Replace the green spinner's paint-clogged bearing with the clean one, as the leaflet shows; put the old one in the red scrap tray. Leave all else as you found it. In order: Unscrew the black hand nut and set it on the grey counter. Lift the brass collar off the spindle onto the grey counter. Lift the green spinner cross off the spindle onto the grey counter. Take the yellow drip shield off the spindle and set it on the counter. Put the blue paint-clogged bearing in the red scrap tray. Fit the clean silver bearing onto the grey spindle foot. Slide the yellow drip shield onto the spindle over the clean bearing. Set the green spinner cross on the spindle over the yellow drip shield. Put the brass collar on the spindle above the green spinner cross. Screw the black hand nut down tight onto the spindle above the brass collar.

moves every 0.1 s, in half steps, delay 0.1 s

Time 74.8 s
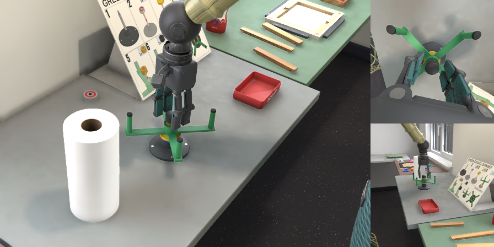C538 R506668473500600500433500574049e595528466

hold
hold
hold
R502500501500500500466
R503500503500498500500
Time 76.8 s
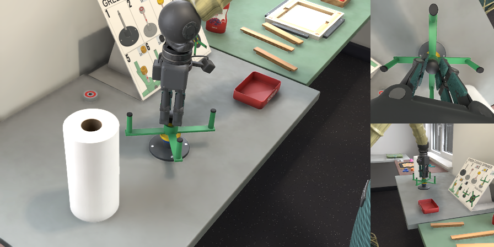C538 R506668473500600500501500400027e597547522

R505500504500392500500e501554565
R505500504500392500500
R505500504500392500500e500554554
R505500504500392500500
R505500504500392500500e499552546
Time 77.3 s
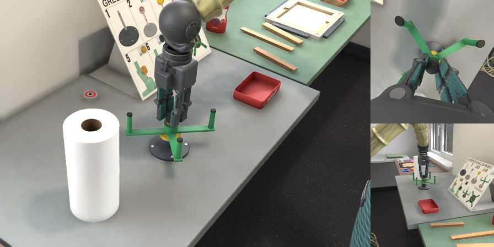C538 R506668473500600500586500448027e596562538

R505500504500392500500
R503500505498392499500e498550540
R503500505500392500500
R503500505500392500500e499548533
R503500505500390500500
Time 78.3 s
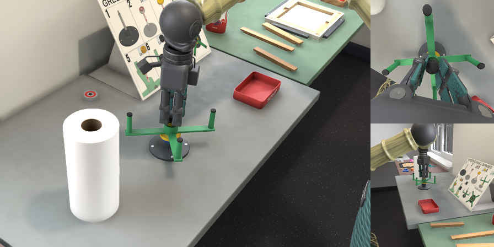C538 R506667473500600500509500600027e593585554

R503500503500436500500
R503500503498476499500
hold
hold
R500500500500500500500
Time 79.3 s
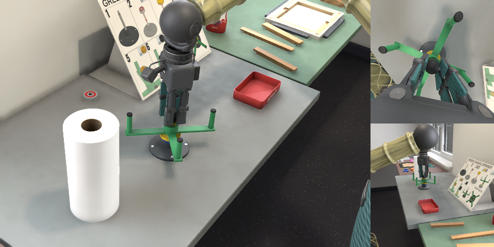C538 R506667473500600500470500595027e592590556

hold
hold
hold
R502500501500544500513
R502500501500588500500e506472489
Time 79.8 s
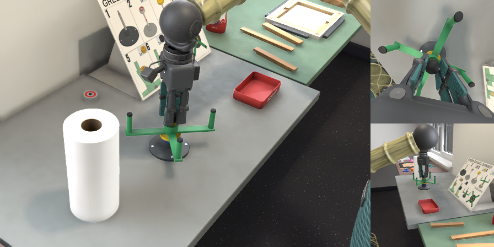C538 R506667473500600500474500596027e592590556

R502500501501606498500
R500500500500606500500e506466484
R501498498500606500500
R501498498500606500500e505464481
R500498500500606500500
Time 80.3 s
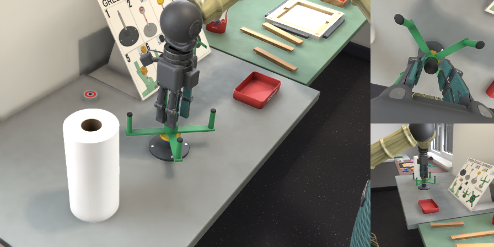C538 R507668473500600500558500582040e594581552

R500500500500604500500e506460477
R500498500500606500500
R498500499500610500500e504456470
R498498499500610500500
R500498500500610500500e505452463
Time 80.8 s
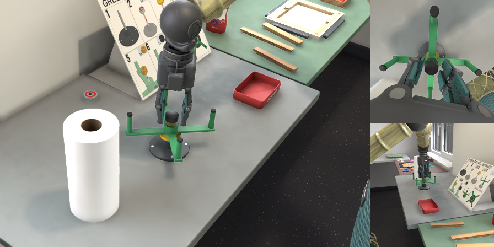C538 R506668473500600500599500484040e595570545

R501498498500610500500
R501500498500610500500e504450454
R500498500500610500500
R500498500498610499500e504448444
R498498499498610499500e503450440
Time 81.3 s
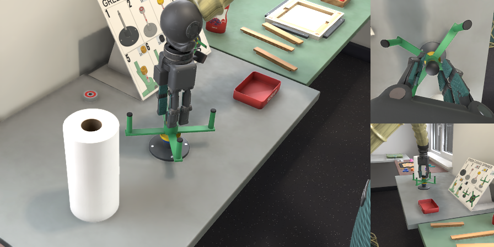C538 R507667474500600500536500407040e597556533

R498500499501612498500e501450433
R500498500501610498500
R501498498500610500500e502448422
R500498500500610500500
R498500499500610500500e497456412
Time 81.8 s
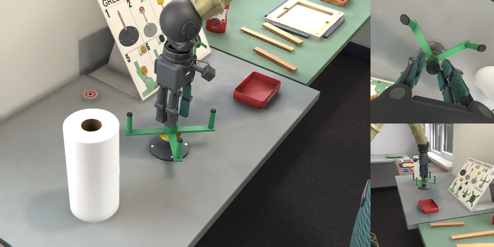C538 R507667473500600500437500422040e598542514

R498500499500610500500
R501498498500610500500e497464407
R501498498500610500500
R500500500500610500500e492476403
R498500499500610500500
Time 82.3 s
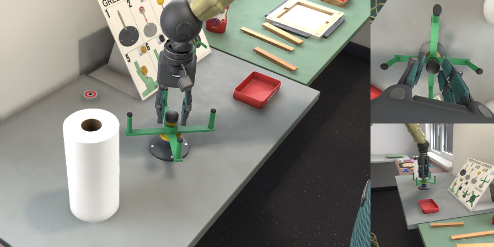C538 R507667473500600500401500515040e597531488

R500498500500610500500e489486400
R500498500500580500500
R500500500500536500500
hold
hold
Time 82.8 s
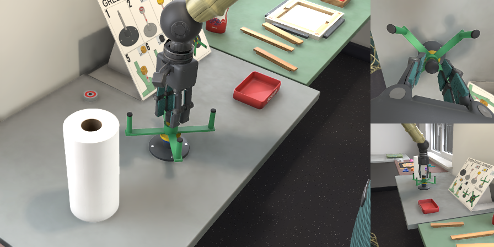C538 R507667473500600500433500575040e596528468

hold
hold
R500500500500500500483
hold
hold
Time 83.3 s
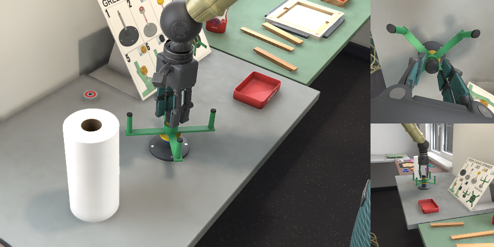C538 R507667473500600500433500574031e595528468

hold
R499500502500488500500
R499500502500448500492
R500500500500408500500e510510583
R500500500502392501500e510516601
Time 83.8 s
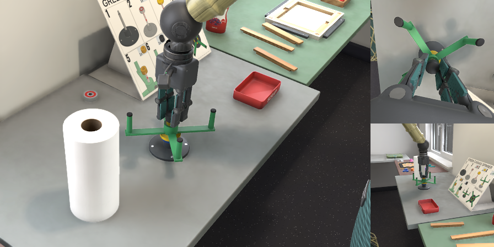C538 R507667473500600500416500555028e596528472

R500500500502390501500
R500500500500390500500e507528602
R500500500500388500500
R501500498500388500500e505538598
R503500500500390500500
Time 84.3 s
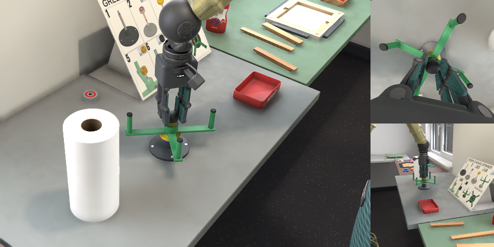C538 R506667473500600500407500465028e597535499

R503500500500390500500e505548592
R503500500500388500500
R503500500499390502500e501552581
R503500500500390500500
R504500501500390500500e498556571
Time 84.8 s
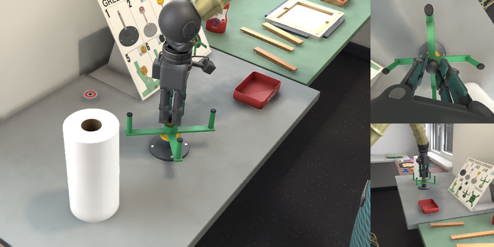C538 R506667473500600500484500401028e597547522

R504500501500390500500
R504500501500388500500e497556560
R504500501500388500500
R504500501498390499500e498554550
R503500503500390500500
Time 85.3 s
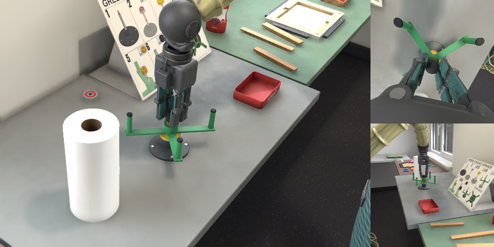C538 R506667473500600500583500445028e596562538

R503500503500390500500e497552542
R503500503500390500500
R503500503500392500500e496546533
R503500503500394500500
R503500503500394500500e495544525
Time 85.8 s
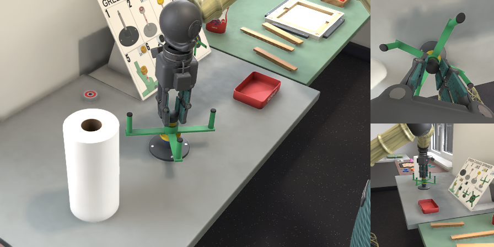C538 R506667473500600500590500543028e594575548

R502500501500394500500
R500500503500394500500e495540522
R502500501500394500500
R502500501500396500500e496538517
R502500501500396500500
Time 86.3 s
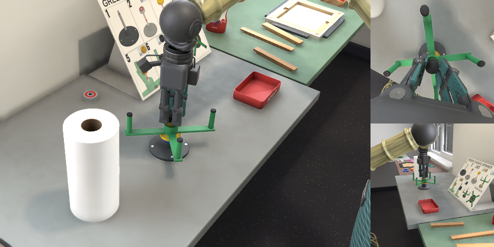C538 R506667473500600500513500599028e593585554

R502500501500426500500
R500500500500468500500
hold
hold
R500500500500500500500
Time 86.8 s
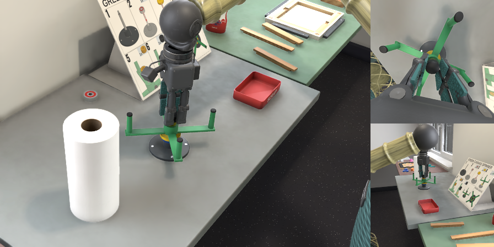C538 R506667473500600500469500595028e592590556

hold
hold
hold
hold
R500500500500544500512
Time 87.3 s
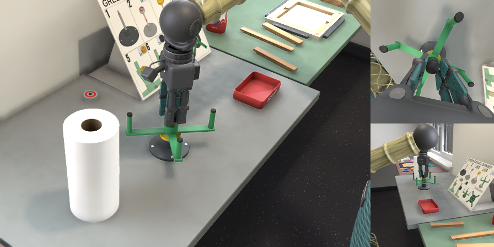C538 R506667473500600500469500595028e592590556

R500500500500584500500e505474488
R500500500500600500500
R500500500500604500500e506466484
R501498498500606500500
R501500498500606500500e504462480
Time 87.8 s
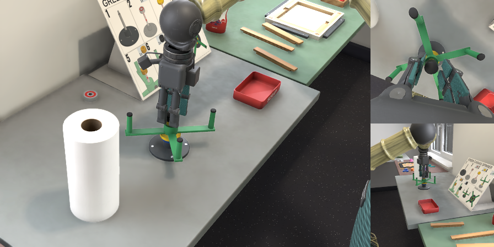C538 R506667473500600500537500593040e593584553

R501500498500604500500
R500498500498604499500e505460475
R500498500500606500500e506460474
R500500500501610498500
R500498497500610500500e505454465
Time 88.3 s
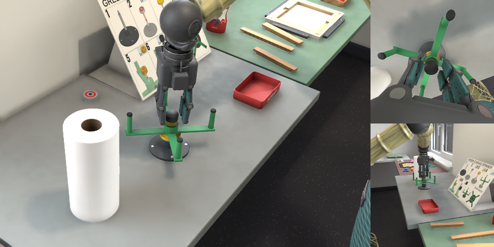C538 R507667473500600500600500510040e595573547

R500496497500610500500
R500498500500610500500e505452460
R500500500500610500500
R500500500500610500500e504448451
R500498500500612500500
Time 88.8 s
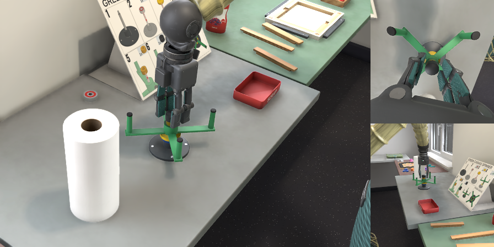C538 R507667473500600500558500419040e597559536

R500498500500612500500e503448440
R500498497500610500500
R498498499500610500500e502450429
R500498500500610500500
R500500500500610500500e499454419
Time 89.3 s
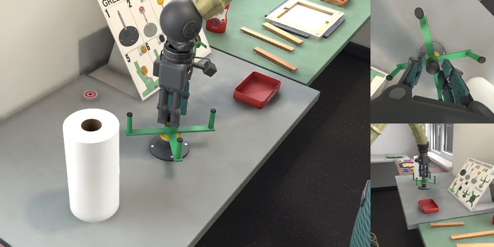C538 R506667473500600500459500409040e598545519

R500500500500610500500
R500498500498610499500
R501498498500610500500e497464407
R500498500500610500500
R500500500500610500500
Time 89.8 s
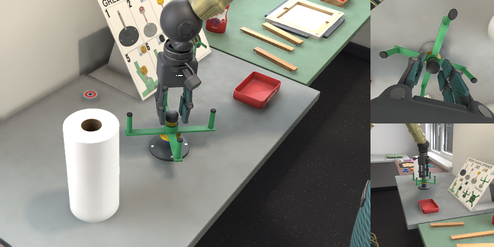C538 R507667473500600500401500490040e598533495

R498500499500610500500e490480401
R500500497500610500500
R500500500500588500500
R500498500500544500500
R500498500500512500500
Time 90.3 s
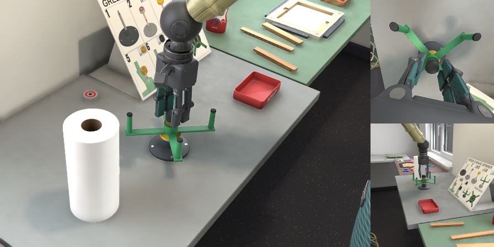C538 R507667473500600500432500573040e596528469

R500500503
hold
R501500498500498500483
R500500500
hold
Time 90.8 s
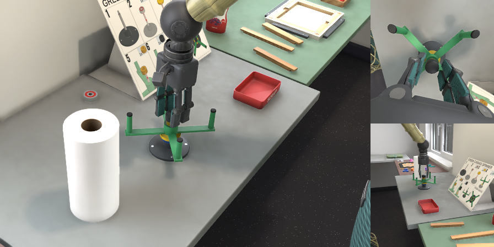C538 R507667473500600500433500574037e596528467

hold
hold
hold
R499500502500480500493
R500500500500436500500e506506565
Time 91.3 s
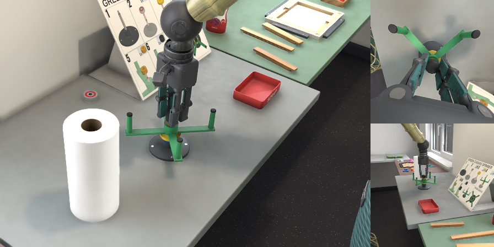C538 R507667473500600500431500573028e596528467

R500498500500402500500
R500498500500390500504e509518606
R500498500500388500500
R500498500500388500500e509530606
R501498498500388500500
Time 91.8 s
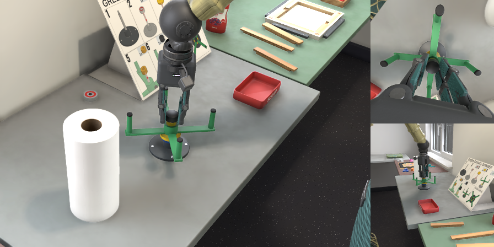C538 R506667473500600500401500489028e598531489

R501496498500390500500e506540600
R503496500500390500500
R503496500498390499500
R503496500498390499500e501552587
R506494499500390500500
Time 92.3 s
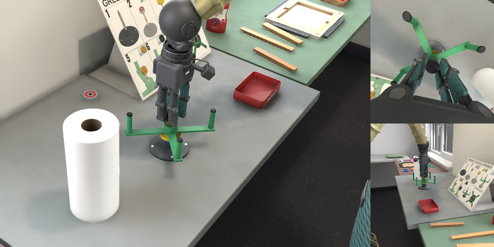C538 R506667473500600500450500413028e598542514

R504494501500390500500e499556577
R504494501500388497500
R504494501498388499500e498556563
R504492501500390500500e500554557
R506492502500390500500e498554553
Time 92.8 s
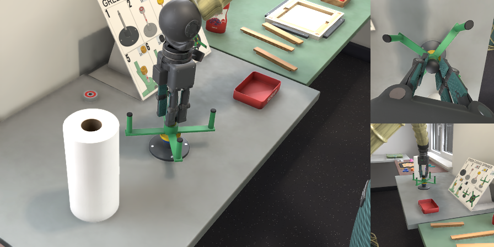C538 R506667473500600500551500414028e597557533

R505492504500390500500e498552547
R505492504500390500500e498548540
R503492503500390500500e498548537
R503490503500390500500e496546533
R503490503500392500500e497542529
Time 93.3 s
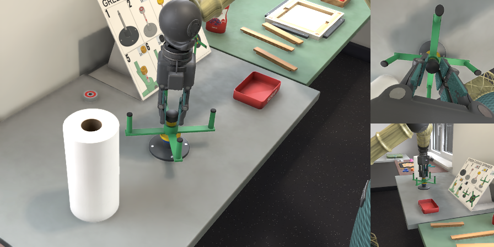C538 R506667473500600500599500510028e595571545

R502490504502394501500e498538524
R502490504502394501500e498538524
R502488504500396500500e498536522
R500488503500396500500e498532519
R500488503499394502500e499532517
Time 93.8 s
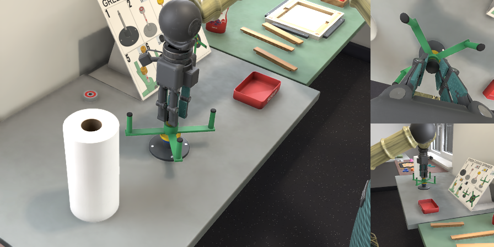C538 R506667473501600500545500589028e593583552

R500488503499394502500e499532517
R502486501499402502500e499528514
R500486500499438502500e501514508
Re502504504
hold
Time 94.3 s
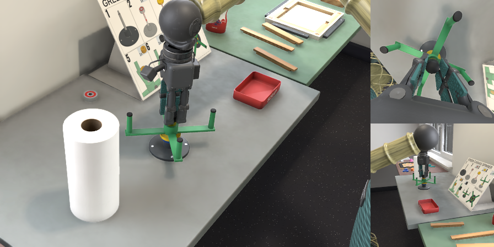C538 R506667473500600500470500595028e592591556

hold
hold
R500494500500500500512
R500498500500508500500
R500500500500546500500
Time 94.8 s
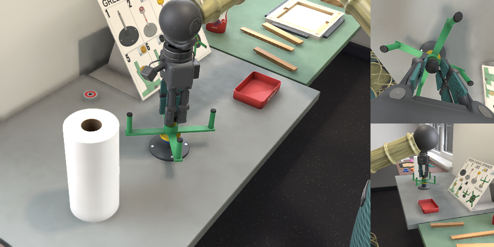C538 R506666473500600500469500595030e592591556

R501504498500584500500e506476489
R500500497500602500500
R501500498500606500500e507468485
R501498498500606500500
R501500498500606500500e506466484
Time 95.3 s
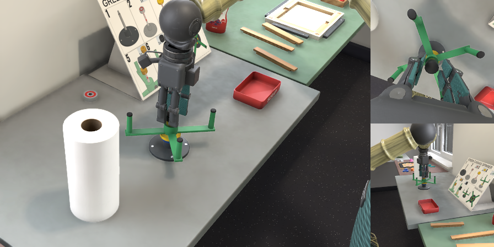C538 R507667473500600500550500587040e593584553

R498498499500606500500
R500500500500604500500e506460477
R500498500500606500500
R500498500500610500500e506456471
R500498500501610498500
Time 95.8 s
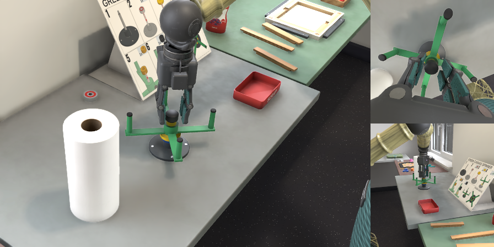C538 R506667473500600500600500505040e595573547

R500500500501610498500e505454465
R500498497500610500500
R500498500500610500500e506450458
R500498500500610500500
R500500500500610500500e506448448
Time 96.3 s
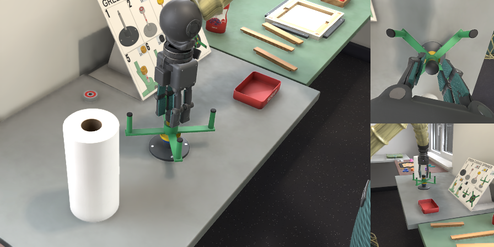C538 R507667473500600500555500416040e597560537

R501500498500610500500e504450444
R500498500500612500500
R500498500501610498500e503448430
R500498497501610498500
R500500500500610500500e499452422
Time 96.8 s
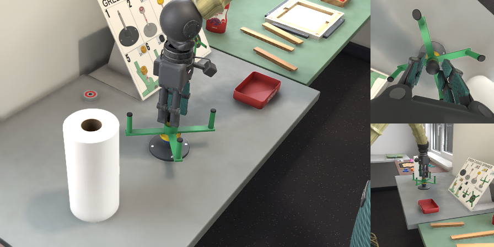C538 R507667473500600500455500411040e598546520

R500498500500610500500
R500498500500610500500e499458413
R498500499500610500500
R500500500500610500500e495468405
R500498500500610500500
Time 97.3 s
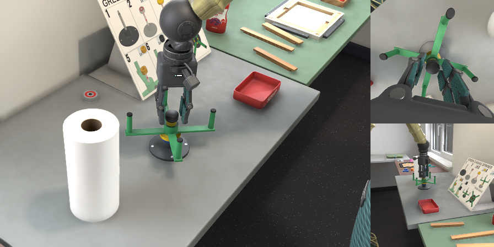C538 R507667473500600500400500494040e598534497

R500498500500610500500e493476401
R498500499500610500500
R500500500500580500500
R500500500500536500500
hold
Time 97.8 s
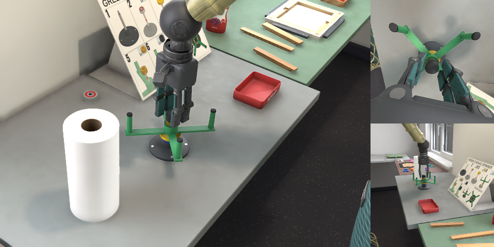C538 R507667473500600500432500573040e596528471

R500500500
hold
hold
R502500501500500500483
hold
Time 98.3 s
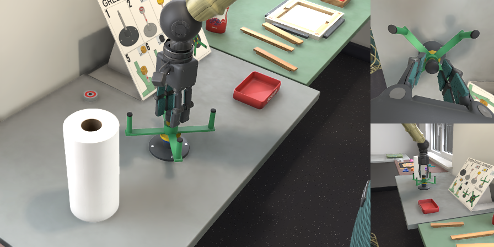C538 R507667473500600500433500574040e596528470

hold
hold
R498500499500488500500e502502517
R498498499500448500492
R500498500500410500500e510512586
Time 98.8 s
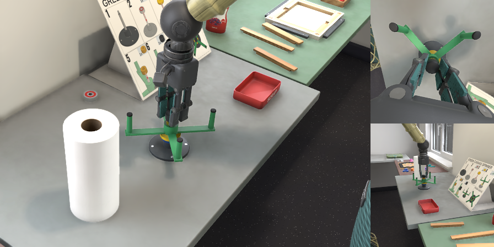C538 R507667473500600500427500568028e596528471

R500498500500392500500
R500498500500388500500e509524606
R501498498500388500500
R501496498500388500500e507536604
R503496500500390500500
